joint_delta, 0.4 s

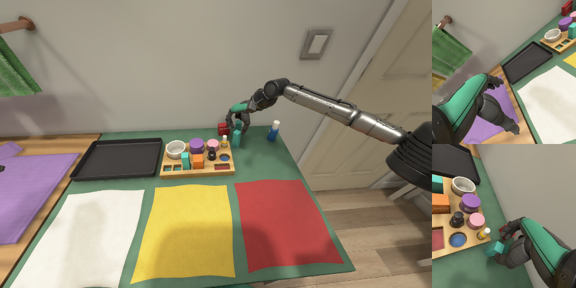R joints 84 41 -79 77 87 -53 -11, 634 -139 883, -1 1 -100, 72 70 0, 40, tips 15 19 125, 24 74 125, 6 74 125, -10 40 66, -22 39 59. L joints 107 125 -82 136 89 -68 11, 330 431 1010, -1 1 -100, -100 0 1, 96, tips 15 12 123, 21 -106 124, 4 -106 125, -13 -107 122, -28 -104 102. Torso joints 226. Base. Head -5 36. Camera 151 -8 1279, 71 -7 -70, -9 -100 1

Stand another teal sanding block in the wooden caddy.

R476495498489492523489499t500500500i500500500m500500500r500500500l500500500 B500500500 E500500
